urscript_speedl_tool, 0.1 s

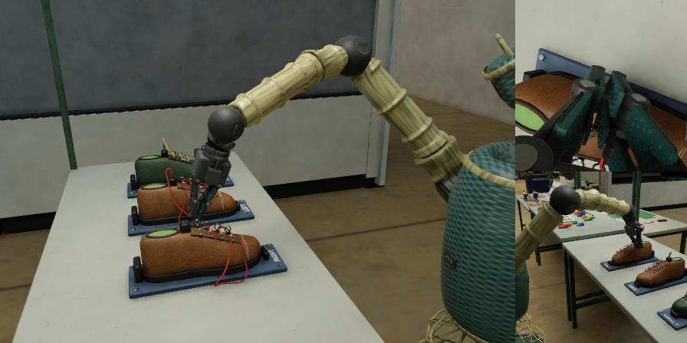R -160 467 988, -36 93 -3, 90 35 26, 6. Camera 1426, 0 35 94, 100 1 0

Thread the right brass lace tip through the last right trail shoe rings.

speedl(in_tool([-0.028, -0.002, -0.005, 0.00, 0.00, 0.00]), a=5)
rq_move(255)
